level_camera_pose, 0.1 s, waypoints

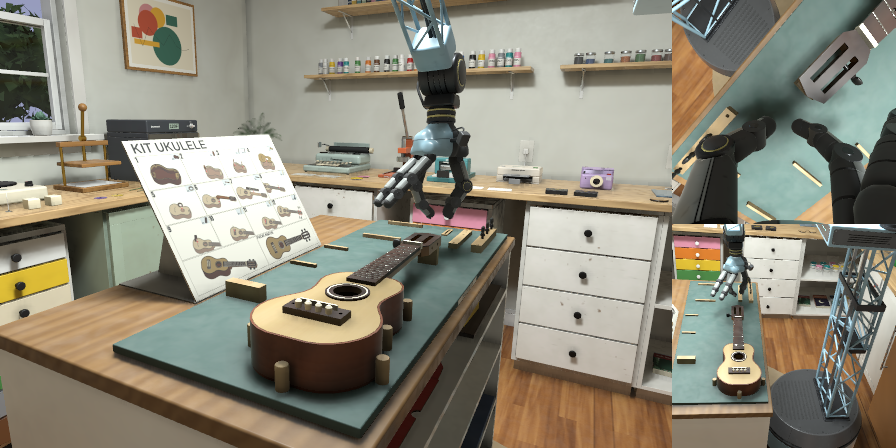R 220 185 988, 0 99 -15, -97 -4 -23, 19, tips 0 -23 176, 30 125 157, 0 20 178, -30 124 157. Base. Camera 307, 0 22 98, 100 -1 0
R555546497500599485403496477019t500500500i500500500m500500500r500500500 B500500500

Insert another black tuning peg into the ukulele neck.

R569546504498597523401496511019m500499500
